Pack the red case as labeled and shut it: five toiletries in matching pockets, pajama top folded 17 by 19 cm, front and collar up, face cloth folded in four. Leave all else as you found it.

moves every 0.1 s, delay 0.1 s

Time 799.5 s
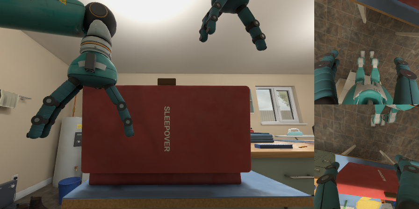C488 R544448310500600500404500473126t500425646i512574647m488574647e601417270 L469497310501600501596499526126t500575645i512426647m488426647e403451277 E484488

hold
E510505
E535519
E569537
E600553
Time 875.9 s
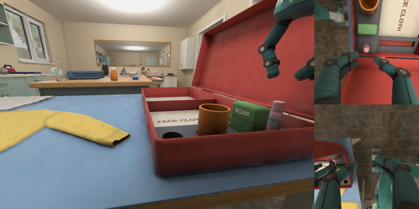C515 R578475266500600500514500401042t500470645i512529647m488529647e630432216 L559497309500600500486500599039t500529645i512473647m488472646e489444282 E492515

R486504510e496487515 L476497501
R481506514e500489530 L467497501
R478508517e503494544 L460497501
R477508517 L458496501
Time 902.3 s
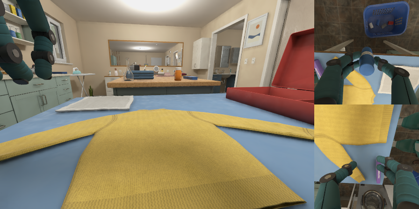C515 R461498286501600500527500404046t500468645i512531647m488531647e531435305 L387492328500600500486500599026t500524645i512480647m488481646e374445255 E492515

R474514477
R474514476
R475515475
R476514476
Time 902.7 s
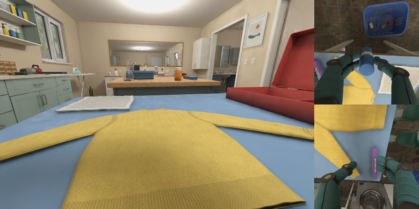C515 R449504276501600500527500404046t500468645i512531647m488531647e518439299 L387492328500600500486500599026t500524645i512480647m488481646e374445255 E492515

R479512479
R484510484
R489507490
R494504494
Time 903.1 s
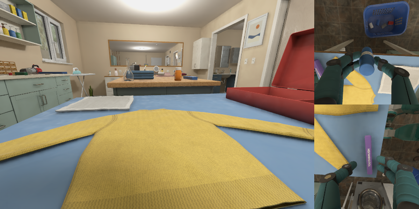C515 R441508268501600500527500404046t500468645i512531647m488531647e510441295 L387492328500600500486500599026t500524645i512480647m488481646e374445255 E492515

R497501497
hold
R500500500
Lm500505499
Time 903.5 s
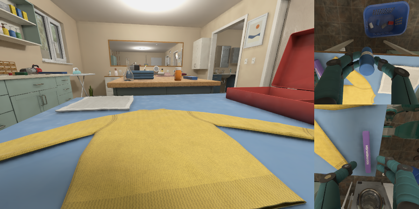C515 R440509266500600500527500404046t500468645i512531647m488531647e508441293 L387492328500600500486500599026t500524645i512480647m488481646e374445255 E492515

Rt500504500i500496500m500496500
R500501500t500503500i500498500m500497500
R500503500i500497500m500497500
R500507500t500502500i500498500m500498500
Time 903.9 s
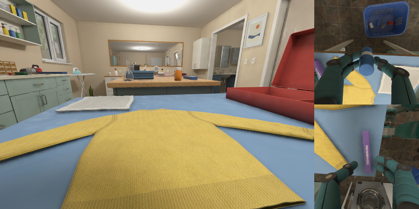C515 R440510266500600500527500404041t500471645i512528647m488528647e508442294 L387492328500600500486500599026t500524645i512480647m488481646e374445255 E492515

R501510500t500506499i500495499m500495499
R501513499t500502500i500498500m500498500
R500515499t500499500i500501500m500499500
R500517499501499501500i500502500m500501500
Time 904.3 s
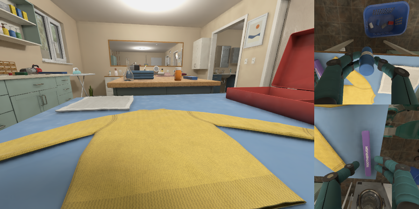C515 R440515266500600500527500404035t500474645i512526646m488526647e508444294 L387492328500600500486500599026t500524645i512480647m488481646e374445255 E492515

R500517499i500501500m500501500
R501517499
R501516500
R500514499
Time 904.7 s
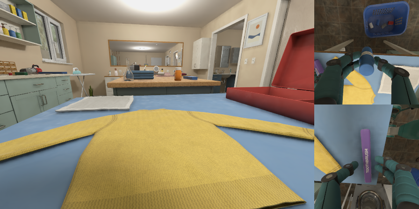C515 R440522266499600501528501404038t500472645i512527646m488526647e507447294 L387492328500600500486500599026t500524645i512480647m488481646e374445255 E492515

R500511499
R500507500
R500504500
R500502500
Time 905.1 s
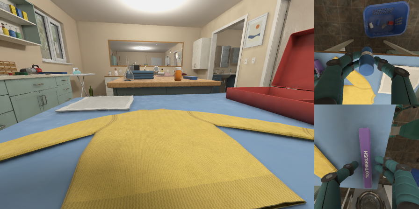C515 R440526266499600501528501404038t500472645i512527646m488527647e507450295 L387492328500600500486500599026t500524645i512480647m488481646e374445255 E492515

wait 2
Rt500503500i500496500m500496500
Rt500504500m500495500
Ri500496500
Rt500504500i500496500m500495500
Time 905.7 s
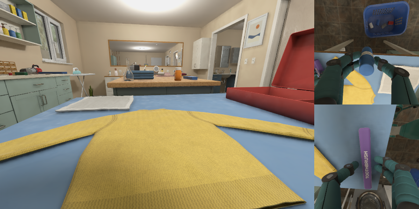C515 R440527266499600501528501404034t500474645i512525646m488524647e507450295 L387492328500600500486500599026t500524645i512480647m488481646e374445255 E492515

Rt500504500i500496500m500495500
Rt500504500i500496500m500495500
Rt500504500i500496500m500495500
Rt500504500i500496500m500495500
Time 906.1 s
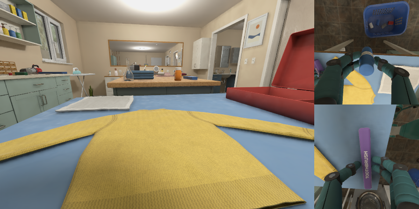C515 R440527266499600501528501404023t500479645i512520646m488518647e507450295 L387492328500600500486500599026t500524645i512480647m488481646e374445255 E492515

Rt500504500i500496500m500495500
Rt500499500i500496500m500500499
Rt500501500i500499500m500499499
Rt500504499i500498499m500496499
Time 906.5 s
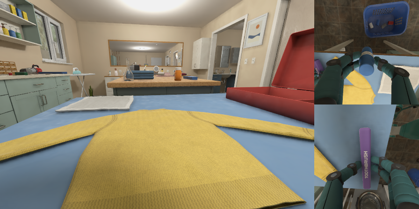C515 R440526266499600500528501404020t500479646i512517647m488516647e507450295 L387492328500600500486500599026t500524645i512480647m488481646e374445255 E492515

Rt500508497i500497498m500494498
Rt500510497i500495498m500492498
Rt500509497i500494498
hold
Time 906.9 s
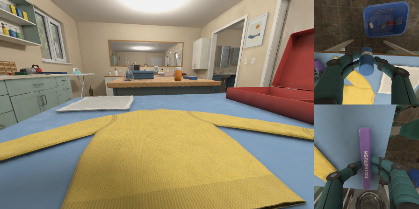C515 R440527266499600501528501404018t500481645i512517646m488516647e507450295 L387492328500600500486500599026t500524645i512480647m488481646e374445255 E492515

hold
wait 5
R500496500 L502500499
R500491500 L506500497
R500483500 L511499495
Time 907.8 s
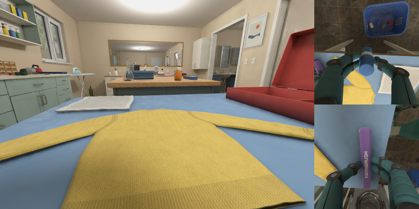C515 R440525266499600500528501404018t500481645i512517646m488516647e507450295 L387492328500600500486500599026t500524645i512480647m488481646e374445255 E492515

R500475501 L516498493
R502467503499500499500 L523498491
R505464506499499499500 L528499490
R511469513500496500500 L531500492
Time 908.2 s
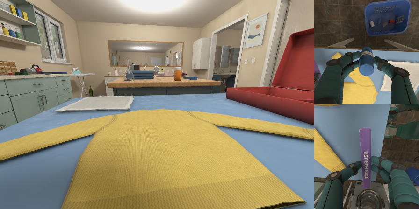C515 R441512267500600500528500404018t500481645i512517646m488516647e510443295 L397492324500600500486500599026t500524645i512480647m488481646e373445254 E492515

R517476521500492500500 L532500493
R523483528500489500500 L533499494
R527488532500488500500 L532499494
R529491533500488499500 L532499494e506495508
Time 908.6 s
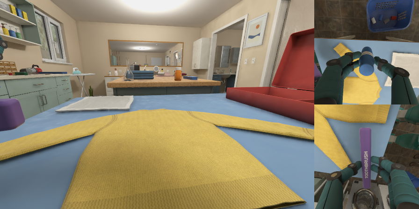C515 R449504276499600500540500408018t500481645i512517646m488516647e518439299 L409492321500600500486500599026t500524645i512480647m488481646e374444255 E492515

R529492534500488499500 L532499493
R528491534500488500500 L531499493
R528491534500488500500 L531500493
R528490534500488500500 L532499494
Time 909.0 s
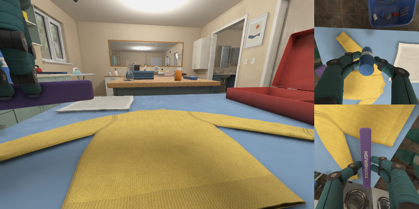C515 R463500293499600500558500419018t500481645i512517646m488516647e536440308 L425492317500600500486500599026t500524645i512480647m488481646e378443260 E492515

R529491533500488499500 L532499494
R530491531500488499500 L531499493
R532493529500488500500 L531500493
R535495524500488500500e536499503 L532499493e513495514
